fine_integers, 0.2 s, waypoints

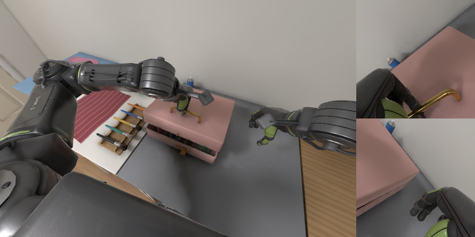R 401 -138 160, 0 0 -100, 96 27 0, 49, tips 15 14 124, 24 79 125, 6 79 125, -10 40 66, -22 39 60. L 401 113 172, 0 -1 -100, -99 11 0, 0, tips 15 -38 123, 17 -48 124, 6 -45 63, -10 -43 56, -22 -42 51. Base. Head 19 52. Camera 94 25 534, 58 21 -79, 33 -94 0
40103,-13820,15987,-19010,-25003,-44,4937,1463,1441,12390,2362,7861,12515,602,7897,12512,-979,3998,6578,-2160,3872,5974,40117,11347,17220,20902,-23351,112,0,1476,-3775,12329,1714,-4831,12435,648,-4523,6251,-1049,-4323,5571,-2203,-4178,5092,0,0,0,3402,9007

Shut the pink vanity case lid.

40068,-13862,15999,-18895,-25030,-86,4965,1472,1381,12393,2361,7944,12514,597,7952,12506,-983,3989,6574,-2137,3869,5974,39241,11454,15849,20916,-23432,243,0,1615,-4801,11974,1887,-3830,11997,648,-4501,6310,-1070,-4291,5571,-2132,-4087,5153,47,32,-1,3379,8999
